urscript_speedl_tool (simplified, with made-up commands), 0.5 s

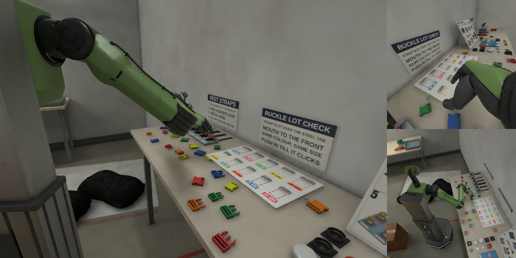R 65 298 874, 48 77 42, 66 0 -75, 31, tips 15 15 124, 15 78 125, 6 43 74, -10 40 66. Base. Camera 439, 0 32 95, 100 -1 0

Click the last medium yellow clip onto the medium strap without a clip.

speedl(in_tool([0.000, 0.000, 0.000, 0.00, 0.00, 0.00]), a=5)
rq_move(175)
set_thumb([0.000, 0.000, 0.000])
set_index([0.000, 0.000, 0.000])
set_middle([0.000, 0.000, 0.000])
set_ring([0.000, 0.000, 0.000])
set_base([-0.099, 0.001, -0.039])
